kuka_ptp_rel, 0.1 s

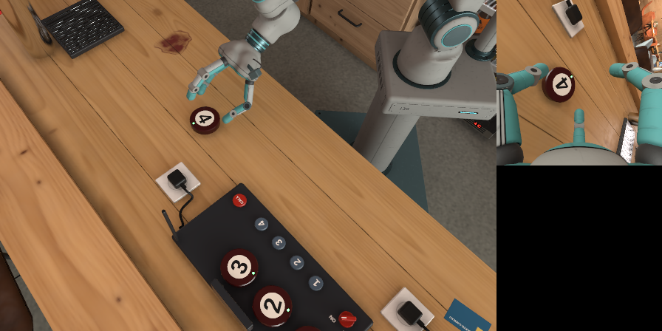R joints 77 -7 39 91 76 24 -33, 256 -614 86, 55 -61 -57, -45 -79 41, 115, tips 0 -68 179, 58 33 179, -58 34 179. Camera 896 -460 926, -48 -3 -88, -8 100 0

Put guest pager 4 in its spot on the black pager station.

; hold
